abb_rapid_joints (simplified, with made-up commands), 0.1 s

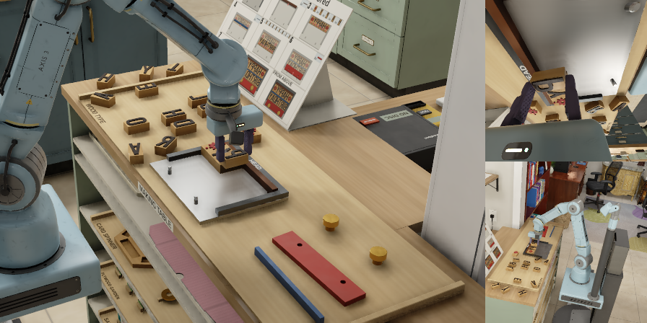R joints 25 15 10 119 -18 54 -116, 445 -109 68, 0 0 -100, -100 0 0, 50. Torso joints 399. Camera -199 -1320 860, 43 75 -51, 88 -48 3
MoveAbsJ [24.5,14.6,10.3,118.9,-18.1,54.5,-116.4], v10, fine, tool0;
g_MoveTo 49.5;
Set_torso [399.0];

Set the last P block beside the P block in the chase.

MoveAbsJ [24.4,15.9,10.1,119.9,-17.6,51.8,-115.3], v100, fine, tool0;
g_MoveTo 40.3;
